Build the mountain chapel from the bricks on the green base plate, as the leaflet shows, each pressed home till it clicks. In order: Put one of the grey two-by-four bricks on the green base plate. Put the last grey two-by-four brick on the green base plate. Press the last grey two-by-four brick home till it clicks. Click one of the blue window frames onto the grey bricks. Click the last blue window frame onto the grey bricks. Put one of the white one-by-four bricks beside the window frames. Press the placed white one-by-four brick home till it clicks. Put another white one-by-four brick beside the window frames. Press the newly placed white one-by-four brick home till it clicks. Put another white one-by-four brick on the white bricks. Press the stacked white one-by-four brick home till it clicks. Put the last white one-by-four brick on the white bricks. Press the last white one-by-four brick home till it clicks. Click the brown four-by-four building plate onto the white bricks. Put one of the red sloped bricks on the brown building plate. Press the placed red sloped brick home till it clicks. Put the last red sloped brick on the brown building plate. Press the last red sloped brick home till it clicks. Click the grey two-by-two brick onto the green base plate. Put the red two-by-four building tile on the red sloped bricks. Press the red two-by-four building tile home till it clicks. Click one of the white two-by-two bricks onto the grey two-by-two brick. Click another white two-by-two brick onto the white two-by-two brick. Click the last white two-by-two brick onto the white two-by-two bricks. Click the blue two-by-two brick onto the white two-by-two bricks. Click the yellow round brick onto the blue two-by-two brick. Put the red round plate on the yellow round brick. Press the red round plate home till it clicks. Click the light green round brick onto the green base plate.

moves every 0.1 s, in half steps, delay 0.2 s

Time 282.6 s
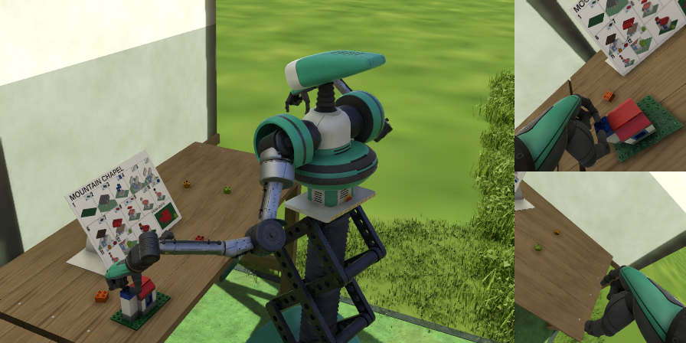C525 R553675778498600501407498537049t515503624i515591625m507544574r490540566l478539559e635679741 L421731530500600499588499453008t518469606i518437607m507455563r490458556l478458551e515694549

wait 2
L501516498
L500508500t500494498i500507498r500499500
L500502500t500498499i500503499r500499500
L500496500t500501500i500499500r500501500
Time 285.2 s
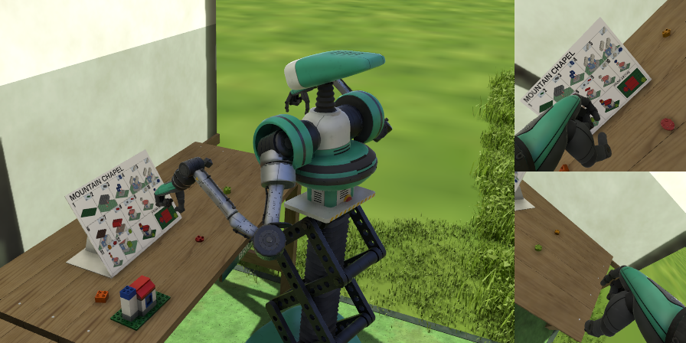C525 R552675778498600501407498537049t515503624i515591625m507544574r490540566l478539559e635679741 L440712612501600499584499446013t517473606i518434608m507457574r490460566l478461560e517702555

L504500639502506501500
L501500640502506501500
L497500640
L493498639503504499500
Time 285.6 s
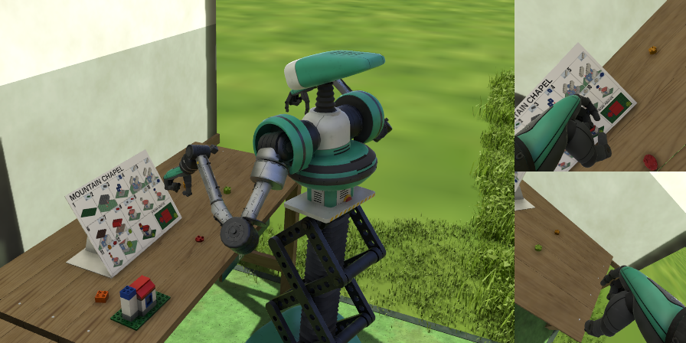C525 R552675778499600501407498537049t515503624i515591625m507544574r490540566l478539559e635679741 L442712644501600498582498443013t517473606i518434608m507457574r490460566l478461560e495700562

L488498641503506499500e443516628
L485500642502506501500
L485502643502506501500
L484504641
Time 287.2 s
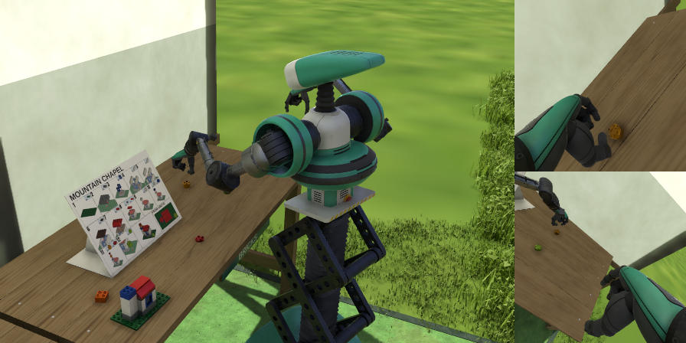C525 R552675778498600501407498537049t515503624i515591625m507544574r490540566l478539559e635679741 L434738738500600498575499434013t517473606i518434608m507457574r490460566l478461560e480692643

hold
hold
L503510499501500498500
L503522499
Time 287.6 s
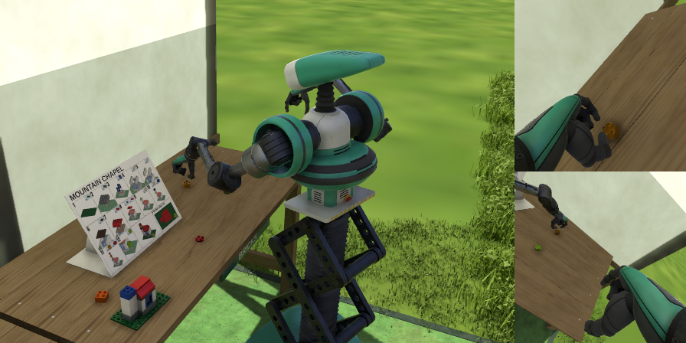C525 R552675778498600501407498537049t515503624i515591625m507544574r490540566l478539559e635679741 L434744739500600498575499434013t517473606i518434608m507457574r490460566l478461560e481693643

L503528499
L500526500
L500522500
L500516500t500498501i500503500
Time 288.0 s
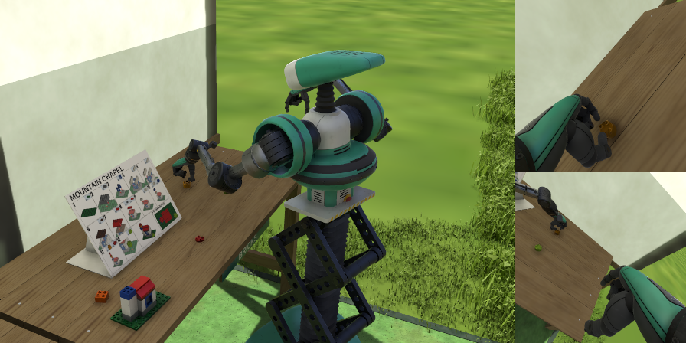C525 R552675778498600501407498537049t515503624i515591625m507544574r490540566l478539559e635679741 L434748739501600499575499434013t517473606i518434608m507457574r490460566l478461560e482694643

L502510501t500495501i500505500
Li500505500
L500502500i500505500
Lt500501499i500501499
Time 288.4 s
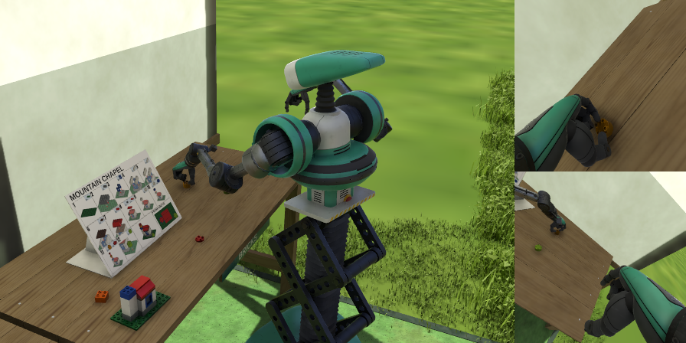C525 R552675778498600501407498537049t515503624i515591625m507544574r490540566l478539559e635679741 L434751739501600499575499434010t518471607i518436608m507457574r490460566l478461560e482694644

Lt501497497i501504497m500500498r500500498l501499498
Lt501494496i501506496m500500497r500500497
Lt501495498i501504499m500500497l501500497
Lt500498499i501503500m500500497r500500497l501500497
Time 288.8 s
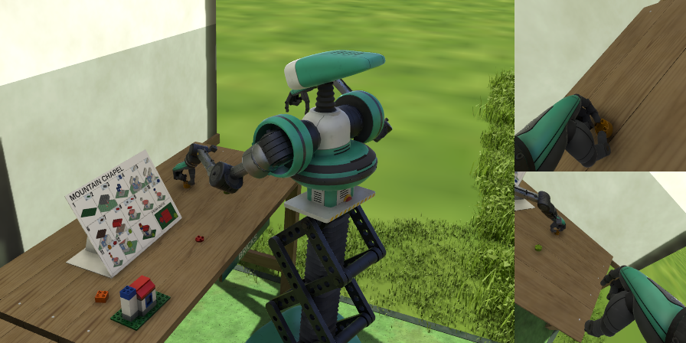C525 R552675778498600501407498537049t515503624i515591625m507544574r490540566l478539559e635679741 L434752739501600499575499434008t518470606i518438607m507457573r490460565l479461559e483694644

Lm500500497r500500497
Li500504498m500500497r500500497l500500498
Lt499497498m500500497r500500497l500500498
Lt500496498i501505498m500500497l500500498
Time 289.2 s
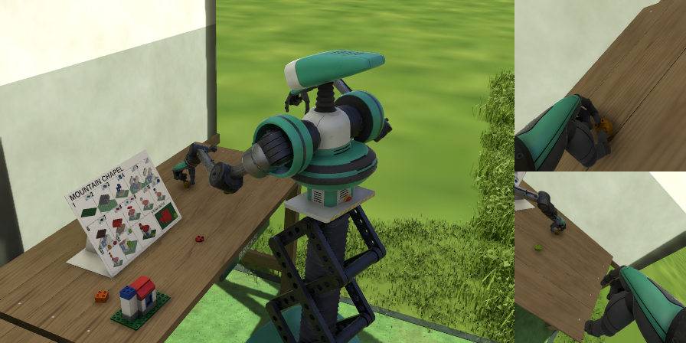C525 R552675778498600501407498537049t515503624i515591625m507544574r490540566l478539559e635679741 L434751739501600499575499434008t518470607i518438608m507457569r490460561l479460556e483694644

Lt500495497i501506497m500500497r500499497l500499498
Li501507497m500500497l500499498
Lt500494497
L500496500t500493497i502509497m500499498r500499499l500499499
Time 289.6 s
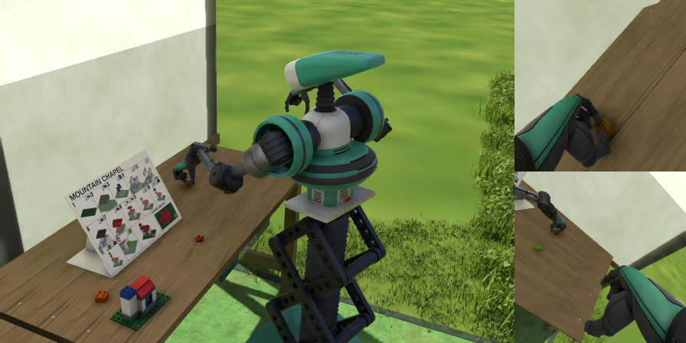C525 R552675778498600501407498537049t515503624i515591625m507544574r490540566l478539559e635679741 L434751739501600499575499434007t518469607i518438607m507456565r490459558l479460553e483694644

L499470497l500499499
L499438493i501508497m500499499r499499499
L503410475t499496498i500505498r499499499e473504463
L506398450500498500500
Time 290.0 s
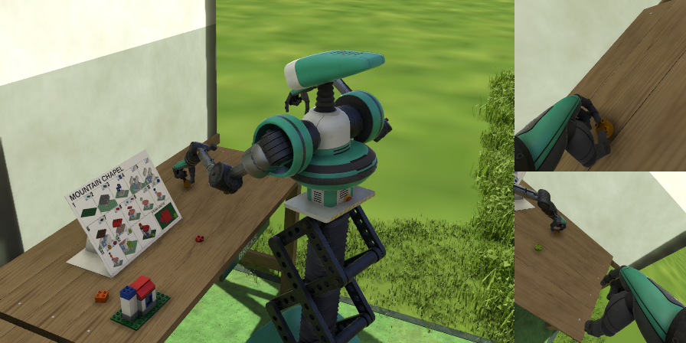C525 R552675778498600501407498537049t515503624i515591625m507544574r490540566l478539559e635679741 L434748739501600499575499434008t518470607i518438608m507456563r490458557l478459552e482694643

L510406418i501506497r500499500
L513422395501498498500t500495497
L517444377499496497500t500494497i501507496
L518460371t500493497i501508496
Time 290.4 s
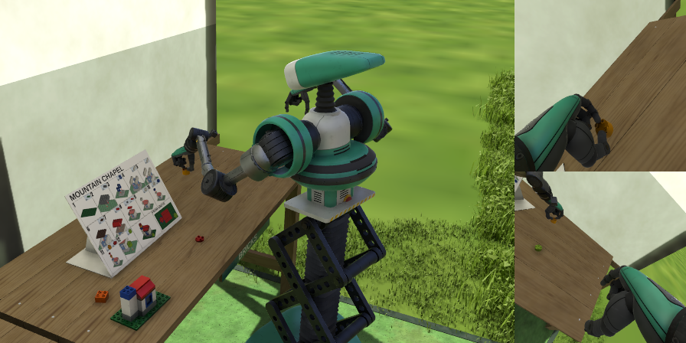C525 R552675778498600501407498537049t515503624i515591625m507544574r490540566l478539559e634680741 L435731730500600500576500435008t517470607i518438608m507455563r490458556l478458551e477697633

L517474366498496499500t501492496i502509495
L518484365
L517492362498496499500
L516498361t500492496
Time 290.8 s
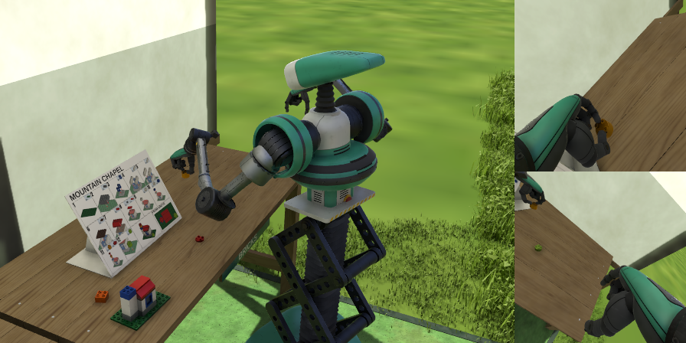C525 R552675778498600501407498537049t515503624i515591625m507544574r490540566l478539559e635680741 L438721704500600500577500437008t518469607i518438608m507455563r490457556l478458551e475702610

L513500362499496497500
L508500362499496497500
L504500362498496499500
L501500363498496499500
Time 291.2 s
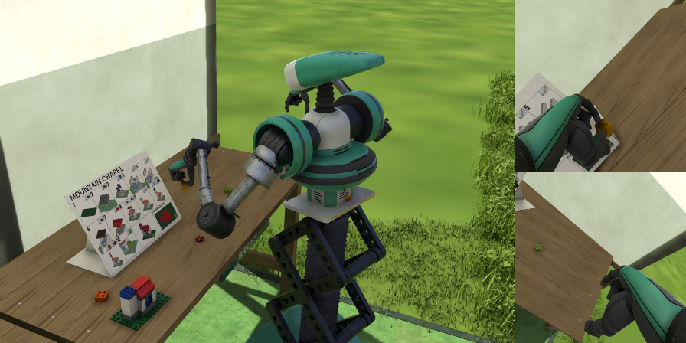C525 R552675778498600501407498537049t515503624i515591625m507544574r490540566l478539559e634680741 L441720673501600501579500439008t518470607i518438608m507455563r490457556l478458551e478701583

L497500363498496499500
L492500363498496499500
L489502362498494499500
L485502360498494499500
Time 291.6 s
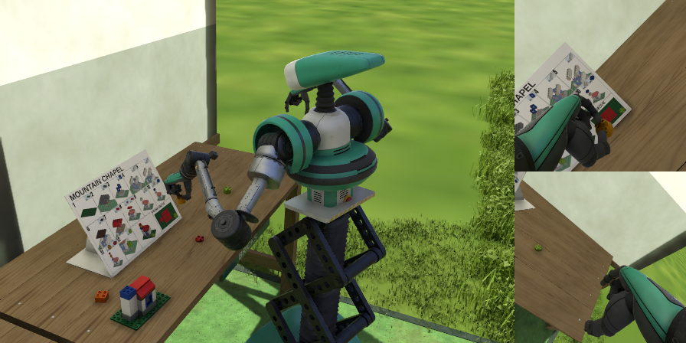C525 R552675778498600501407498537049t515503624i515591625m507544574r490540566l478539559e635680741 L441720645501600501581500441008t518470607i518438608m507455563r490457556l478458551e491693557

L482502361498494499500
L481502360
L480502362498496499500
L478500361498494499500
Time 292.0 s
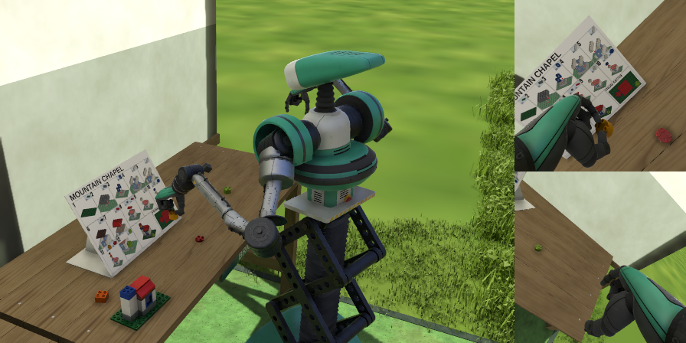C525 R552675778498600501407498537049t515503624i515591625m507544574r490540566l478539559e635680741 L439720621501600501583499444008t518470607i518438608m507455563r490457556l478458551e514693547

L477500363
L476500364498496499500
L475500366497496501500
L473500367497496501500
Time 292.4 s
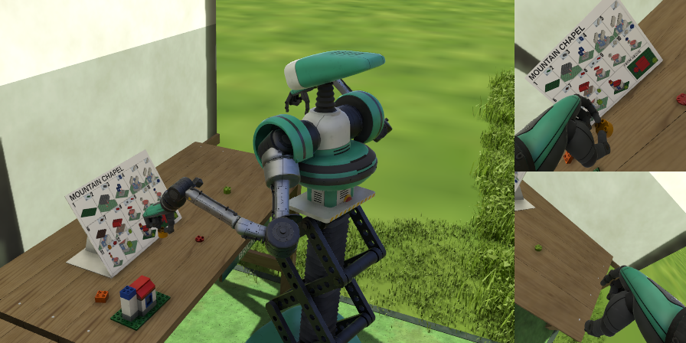C525 R552675778498600501407498537049t515503624i515591625m507544574r490540566l478539559e634680741 L434720589502600501584499446008t518470607i518438608m507455563r490457556l478458551e527691545

L473500367500496500500
L471500366500496500500
L470500368500496500500
L469500370
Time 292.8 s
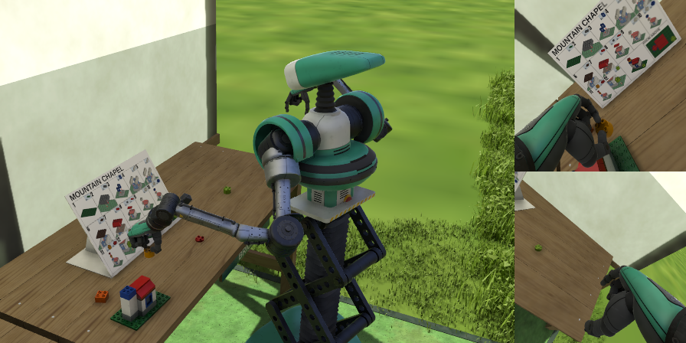C525 R552675778498600501407498537049t515503624i515591625m507544574r490540566l478539559e635680741 L428720561502600501586499449008t518470607i518438608m507455563r490457556l478458551e528689544

L472500382498498499500
L475502399497498501500e461476488
L485510435497498501500
L491518467
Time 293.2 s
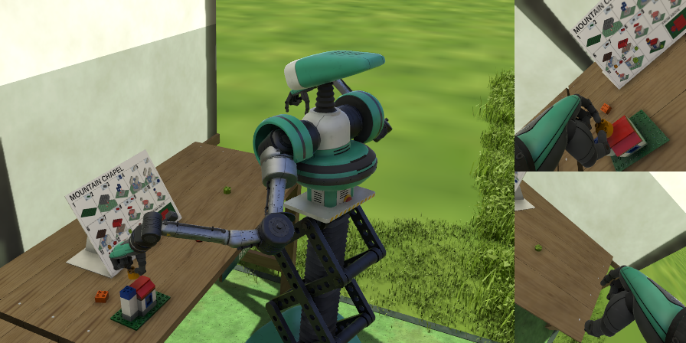C525 R552675778498600501407498537049t515503624i515591625m507544574r490540566l478539559e635680741 L423720539502600501586499450008t518470607i518438608m507455563r490457556l478458551e521686542

L498516490
Lt500495497i501507496r500500499
L500502500t500497498i501505497
Lm500500501r500500501
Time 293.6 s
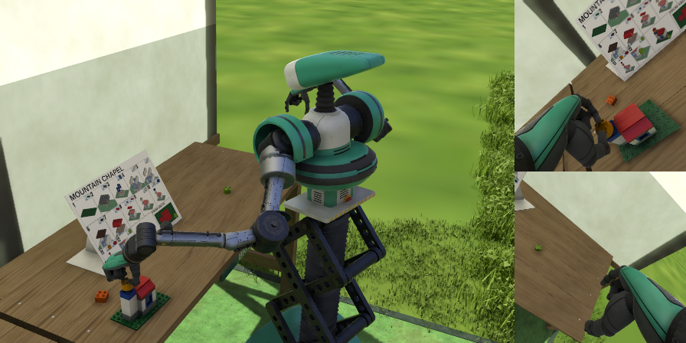C525 R552675778498600501407498537049t515503624i515591625m507544574r490540566l478539559e635679741 L421723529502600500587499450008t518470607i518438608m507455563r490457556l478458551e517684541

Ll501500501
L499502502m500500502
L499504502500498500500
L499506502
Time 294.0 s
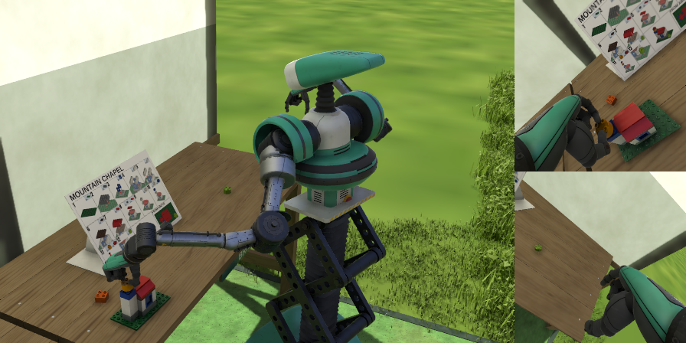C525 R552675778498600501407498537049t515503624i515591625m507544574r490540566l478539559e635679741 L421723529502600500587498450008t518470607i518438608m507455564r490457557l478458552e517684541

L500508500
L501514498
L501520498
L502524496t499497499
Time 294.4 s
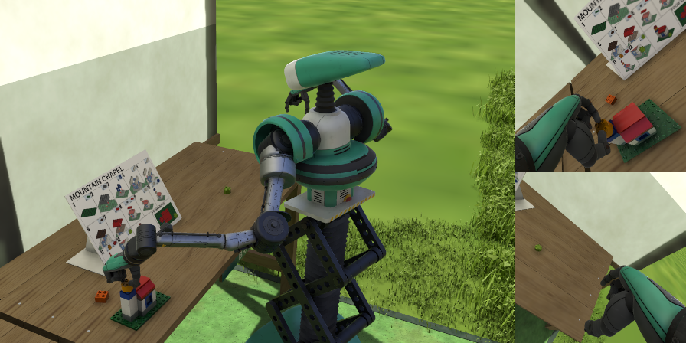C525 R552675778498600501407498537049t515503624i515591625m507544574r490540566l478539559e635679741 L420725530502600500587499451008t518470607i518438608m507455565r490457557l479458552e517685541

L502528496t499496499i501506498m500500499
L502524496i501507498r500500499
Lt500494498i501508498l500500499
Lm500500499
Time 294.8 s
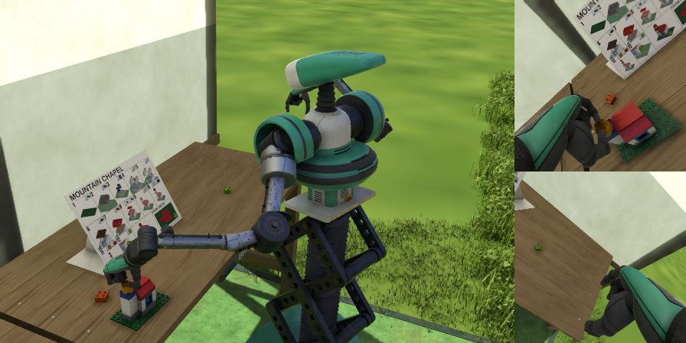C525 R553675778498600501407498537049t515503624i515591625m507544574r490540566l478539559e635679741 L421726530501600500587499451008t518469606i518437607m507455564r490457557l479458552e517685542

Lt500493497i501509497
hold
L499516497m500500499r500499499
L501508498t500494498i501507498
L500502500t500498499i500503499r499500500
L499496502t500501500i500499500m500500501r500501500
L499494502t500502500
